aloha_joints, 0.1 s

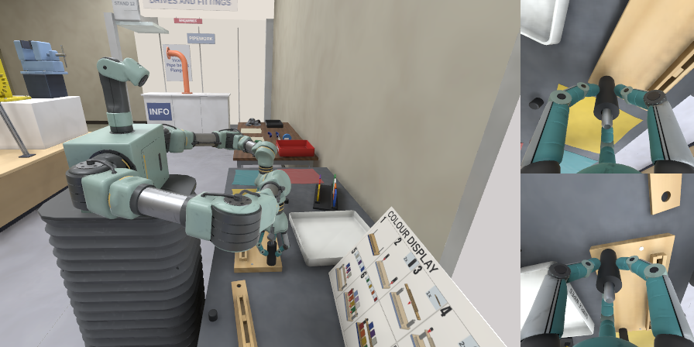R joints 88 27 -97 102 -124 99 84, 486 -100 76, 0 0 -100, -77 64 0, 28, tips 0 -20 146, 20 12 146, -19 12 146. L joints 78 44 -82 106 -135 112 -95, 482 221 76, 0 0 -100, -50 -87 0, 28, tips 0 20 146, 19 -11 146, -20 -12 146. Torso joints 342. Base. Camera 406 -779 617, 5 93 -37, 100 -5 1
[1.361, 0.771, -1.436, 1.854, -2.359, 1.949, -1.655, 0.19, 0.000, 0.020, 0.146, 0.019, -0.011, 0.146, -0.020, -0.012, 0.146, 1.536, 0.479, -1.690, 1.772, -2.164, 1.730, 1.464, 0.20, 0.000, -0.020, 0.146, 0.020, 0.012, 0.146, -0.019, 0.012, 0.146, 0.342, 0.000, 0.000, 0.000]

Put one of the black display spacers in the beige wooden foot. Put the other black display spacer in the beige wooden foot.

[1.359, 0.772, -1.436, 1.855, -2.359, 1.948, -1.655, 0.23, 0.000, 0.023, 0.146, 0.022, -0.013, 0.146, -0.023, -0.014, 0.146, 1.535, 0.480, -1.690, 1.773, -2.166, 1.729, 1.466, 0.24, 0.000, -0.023, 0.146, 0.023, 0.014, 0.146, -0.022, 0.014, 0.146, 0.342, 0.000, 0.000, 0.000]
